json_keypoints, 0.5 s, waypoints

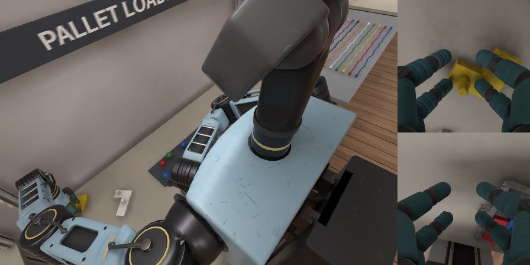R 203 81 975, -2 3 -100, 32 -95 -3, 25, tips 19 -21 131, 19 21 131, -19 21 131, -19 -20 131. L 588 389 892, 0 0 -100, 97 -24 0, 25, tips 19 20 131, 19 -20 131, -19 -20 131, -19 20 131. Base. Camera -17 217 1651, 49 -43 -76, -73 -68 -8
{"right": {"points": [204.8, 77.7, 1095.2, 195.4, 102.4, 975.9, 209.7, 59.6, 974.5], "thumb": [18.7, -20.7, 131.0], "index": [18.6, 20.7, 130.7], "middle": [-18.6, 20.8, 131.0], "ring": [-18.6, -20.4, 130.7]}, "left": {"points": [588.8, 389.0, 1012.1, 610.1, 383.8, 892.0, 566.8, 394.4, 892.1], "thumb": [18.6, 20.4, 131.3], "index": [18.6, -20.3, 131.3], "middle": [-18.6, -20.4, 131.1], "ring": [-18.6, 20.4, 131.2]}, "base": [0.0, 0.0, 0.000]}

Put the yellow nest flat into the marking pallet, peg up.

{"right": {"points": [204.9, 78.2, 1095.3, 195.1, 102.2, 976.0, 209.7, 59.3, 974.7], "thumb": [18.7, -20.6, 130.5], "index": [18.6, 21.0, 130.8], "middle": [-18.6, 21.3, 130.4], "ring": [-18.6, -20.2, 130.7]}, "left": {"points": [588.8, 388.8, 1011.7, 601.2, 386.1, 891.7, 575.9, 392.3, 891.8], "thumb": [18.6, 9.7, 131.3], "index": [18.6, -11.2, 131.2], "middle": [-18.6, -11.3, 131.2], "ring": [-18.6, 11.3, 131.2]}, "base": [-0.1, -0.1, 0.000]}
